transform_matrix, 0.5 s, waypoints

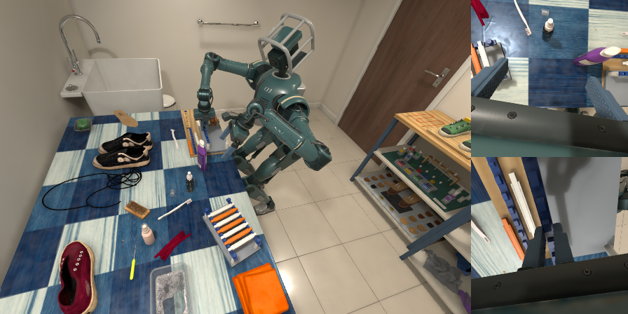R 442 8 840, 0 1 -100, -100 -1 0, 13. L 428 369 1015, 50 -8 -86, -18 -98 -1, 110. Base. Camera 622 1001 1594, -27 -67 -69, -96 28 10
right matrix: 0.006 -1.000 -0.002 0.442 -1.000 -0.006 0.006 0.008 -0.006 0.002 -1.000 0.840; gripper: 0.013
left matrix: 0.849 -0.178 0.497 0.428 -0.157 -0.984 -0.084 0.369 0.504 -0.007 -0.864 1.015; gripper: 0.110
base: 0.000 0.000 0.000

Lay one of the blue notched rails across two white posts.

right matrix: 0.007 -1.000 0.001 0.441 -1.000 -0.007 -0.001 0.007 0.001 -0.001 -1.000 0.814; gripper: 0.000
